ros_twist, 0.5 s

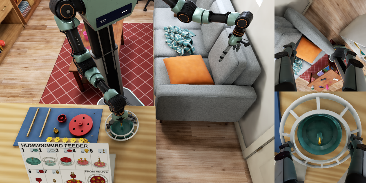R 486 -257 66, 0 0 -100, 39 92 0, 126, tips 0 -82 141, 12 82 142, -12 82 142. L 600 490 271, 0 0 -100, 0 -100 0, 126, tips 0 75 145, 12 -74 147, -12 -74 147. Base. Camera 981 -487 1111, -48 35 -80, 61 79 -3

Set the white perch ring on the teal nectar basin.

right_twist: {linear: {x: -0.002, y: -0.001, z: -0.008}, angular: {x: 0.00, y: 0.00, z: 0.00}}
right_gripper: {position: 0.126}
right_thumb: {thumb_x: 0.000, thumb_y: 0.000, thumb_z: 0.000}
right_index: {index_x: 0.000, index_y: 0.000, index_z: 0.000}
right_middle: {middle_x: 0.000, middle_y: 0.000, middle_z: 0.000}
left_twist: {linear: {x: -0.001, y: 0.000, z: 0.001}, angular: {x: 0.00, y: 0.00, z: 0.00}}
left_gripper: {position: 0.126}
left_thumb: {thumb_x: 0.000, thumb_y: 0.000, thumb_z: 0.000}
left_index: {index_x: 0.000, index_y: 0.000, index_z: 0.000}
left_middle: {middle_x: 0.000, middle_y: 0.000, middle_z: 0.000}
cmd_vel: {linear: {x: 0.000, y: 0.000}, angular: {z: 0.000}}
